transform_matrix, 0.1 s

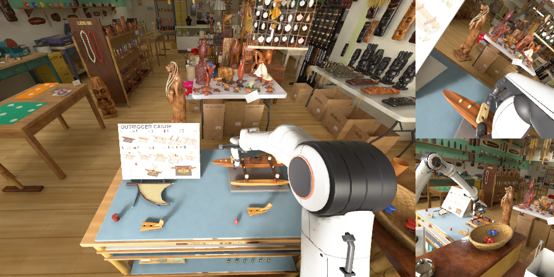R 673 307 94, 0 2 -100, 92 39 1, 27, tips 22 33 155, 24 99 156, 9 64 89, -14 61 80, -31 60 72. Base. Camera 22 191 758, 72 30 -62, 38 -92 0
matrix: -0.393 0.920 0.004 0.673 0.920 0.392 0.016 0.307 0.014 0.010 -1.000 0.094; gripper: 0.027; thumb: 0.022 0.033 0.155; index: 0.024 0.099 0.156; middle: 0.009 0.064 0.089; ring: -0.014 0.061 0.080; little: -0.031 0.060 0.072
base: 0.000 0.000 0.000

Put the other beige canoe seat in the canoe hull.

matrix: -0.393 0.920 0.005 0.672 0.919 0.393 0.017 0.306 0.014 0.011 -1.000 0.087; gripper: 0.012; thumb: 0.023 0.041 0.154; index: 0.024 0.090 0.153; ring: -0.015 0.061 0.079; little: -0.030 0.059 0.073
